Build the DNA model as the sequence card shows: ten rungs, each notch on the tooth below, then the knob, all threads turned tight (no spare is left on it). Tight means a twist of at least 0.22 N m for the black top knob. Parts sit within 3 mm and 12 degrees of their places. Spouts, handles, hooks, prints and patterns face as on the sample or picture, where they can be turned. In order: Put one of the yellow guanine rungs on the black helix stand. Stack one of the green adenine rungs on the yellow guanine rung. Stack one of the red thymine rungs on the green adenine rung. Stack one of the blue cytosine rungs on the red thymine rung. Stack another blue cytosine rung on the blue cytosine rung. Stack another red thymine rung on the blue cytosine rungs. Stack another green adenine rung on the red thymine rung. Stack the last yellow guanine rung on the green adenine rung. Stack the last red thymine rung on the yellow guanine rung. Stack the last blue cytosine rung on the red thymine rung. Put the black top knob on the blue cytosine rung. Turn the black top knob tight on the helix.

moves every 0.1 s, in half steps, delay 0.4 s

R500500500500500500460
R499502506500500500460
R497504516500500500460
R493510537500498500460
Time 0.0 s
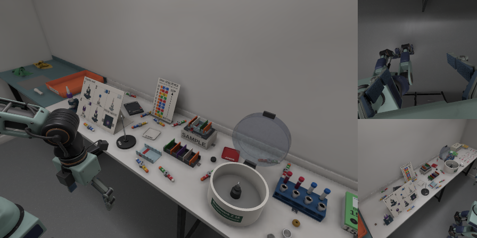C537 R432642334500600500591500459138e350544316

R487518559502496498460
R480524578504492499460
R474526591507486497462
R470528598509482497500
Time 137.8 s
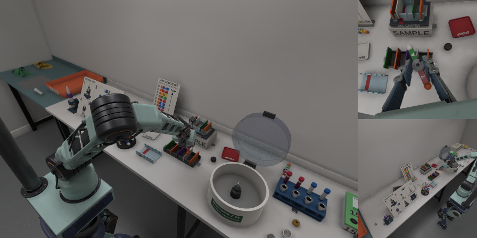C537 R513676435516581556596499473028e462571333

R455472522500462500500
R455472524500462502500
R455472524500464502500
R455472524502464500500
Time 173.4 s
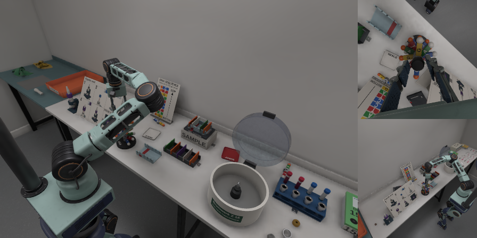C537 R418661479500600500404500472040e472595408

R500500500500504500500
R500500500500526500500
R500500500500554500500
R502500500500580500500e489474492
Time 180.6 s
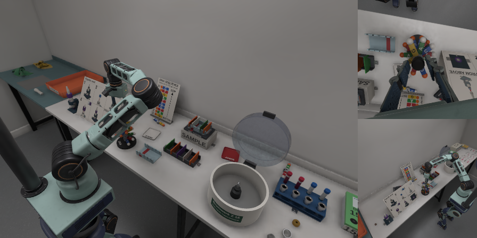C537 R419661479500600501400500499043e471592407

R498502500500480500500e505512505
R500500500500480500500
hold
hold
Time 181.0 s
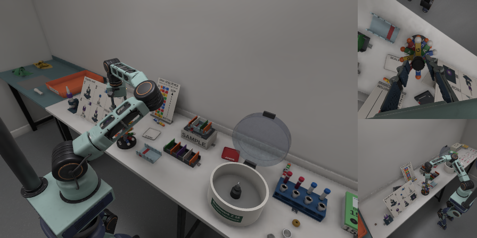C537 R419661479500600500402500482043e471594408

R500500500500500500500
R500500500500500500479
hold
hold
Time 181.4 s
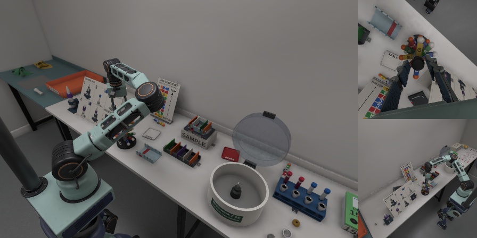C537 R419661479500600500404500474043e472595408

hold
hold
hold
R500500500500514500500
R500502500500540500500
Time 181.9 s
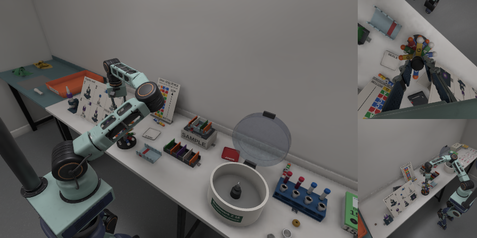C537 R419661479500600500404500473031e472595408

R502502500500566500500e491480492
R502502500500588500500
R502502500500602500500
R502504498500606500500e484464487
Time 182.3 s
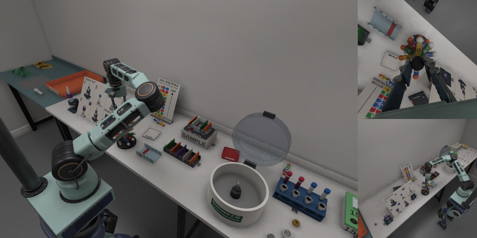C537 R419661479500600500402500482030e471593408

R502504498500608500500
R504504499500606500500
R504504499500606500500e476462488
R504504499500606500500
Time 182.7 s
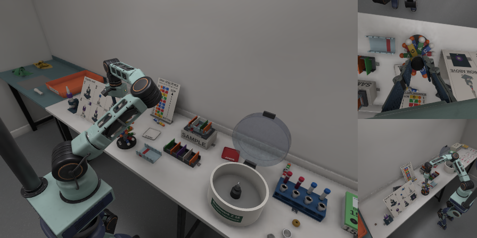C537 R418661479500600500412500547030e468586406

R504504499500606500500e470462488
R504506499500608498500
R504506499500606498500e465462492
R505506497500608498500
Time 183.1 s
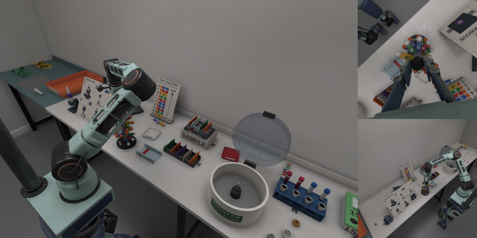C537 R418661479500600500470500596030e462578403

R503506496498608498500
R503506496498608498500e458468495
R503506496498604498500
R503506494498606498500
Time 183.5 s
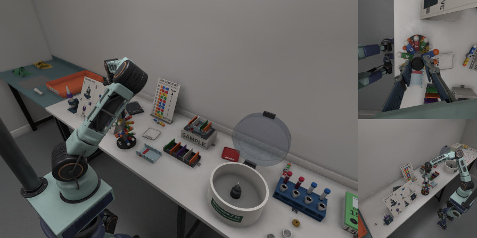C537 R418661479499600501556500583031e455569401

R503506494498606498500e458474497
R501506494498608498500
R501506494498606498500
R499506494498608498500e462480499
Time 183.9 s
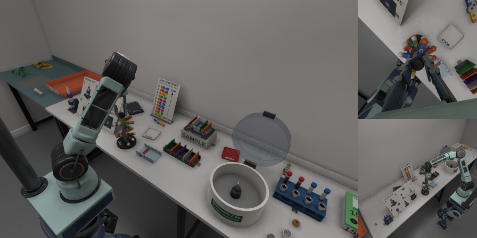C537 R419661479499600501598501518031e446563400

R499506494498606498500
R501506494498604498500
R499506494498608500500
R499506494498606500500e471492501
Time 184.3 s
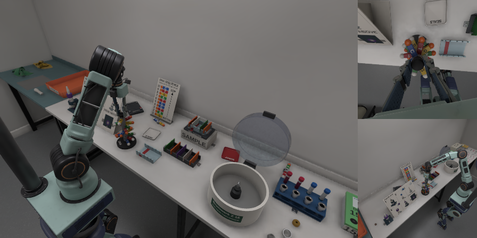C537 R419661479500600501581501441031e438558399

R499506494498604500500
R499506494498604500500
R499506494498606500500
R499506496498606500500e481494503
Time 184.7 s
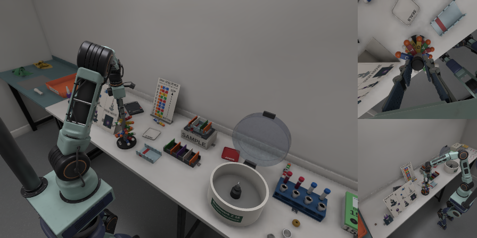C537 R419661479500600501525501403031e430555399

R499506496498596500500
R499506496498580500500
R501506496498554500512
R501506496498524500500
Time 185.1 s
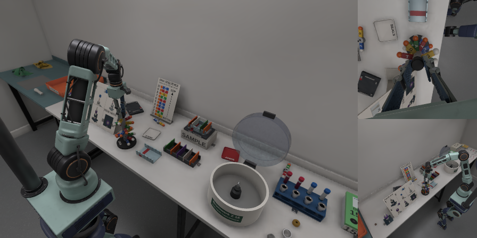C537 R419661479500600501449501414031e425554399

hold
hold
hold
hold
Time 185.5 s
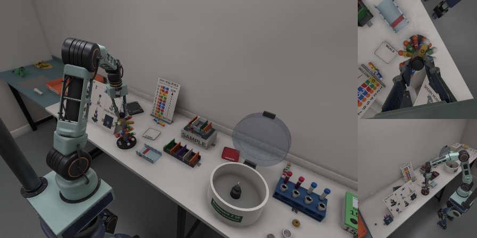C537 R419661479500600500413500450037e422553399

R500500500500472500500
R500502500500442500500
R500502500500418500500e522506500
R500502500500400502500
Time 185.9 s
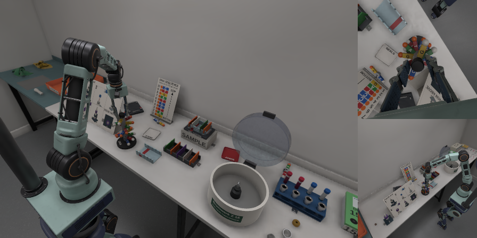C537 R419662479500600500413500450043e422553400

R500502500500392502500
R500502500500390500500
R500502500500392500500
R500502500500390500500e535512500
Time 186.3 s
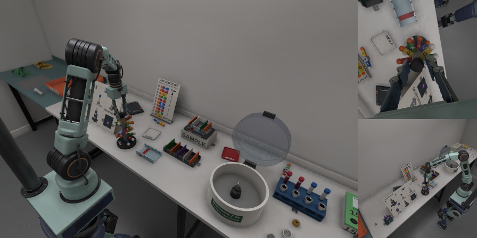C537 R419662479500600500454500411043e426554399

R500502500500392500500
R500502500500392500500
R500502502498392500500
R500502500498390500500e542522505
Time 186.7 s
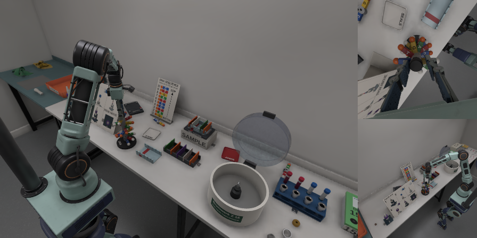C537 R419662479501600500544500410043e432556399

R500502500500392502500
R502500500500390502500
R500500500500392500500e542526505
R498502500500392500500
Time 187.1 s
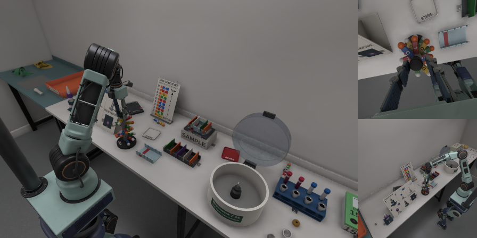C537 R419663479501600500592499460043e440559400

R500502500500392500500
R500500500500392500500e543534508
R500500502500392500500
R502500500500396500500
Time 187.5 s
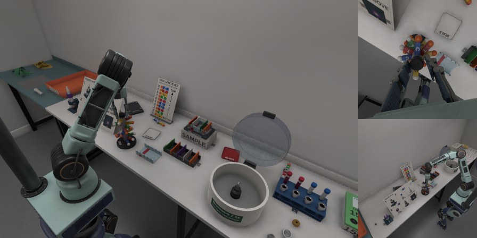C537 R419663479500600500587500549043e449565400

R500500500500410500500e531534510
R498500500500430500500
R500500500500460500500
hold
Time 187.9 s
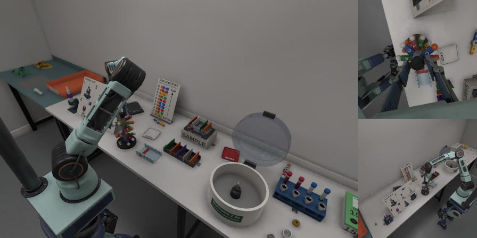C537 R419663479500600500534500594043e458572402

hold
R500502500500502500460
R500500500500500500460
R500500500500500500460
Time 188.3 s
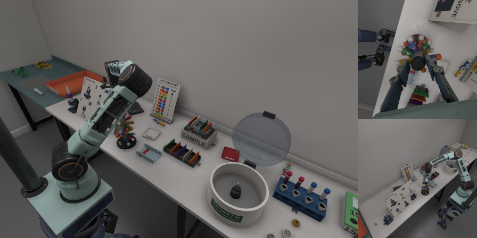C537 R419663479500600500501500600043e461576402

R500500502500500500464
R498500498
R498500498
R498500498500504500500
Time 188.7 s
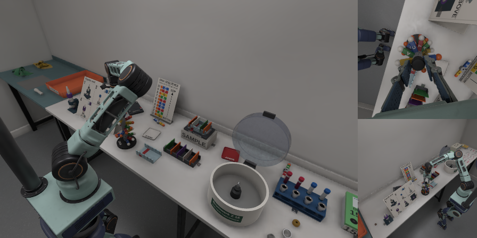C537 R419663479500600501501499600031e461576402

R498500498500524500500
R498502498500550500500e486484498
R498502498500572500500
R500502498500586500500
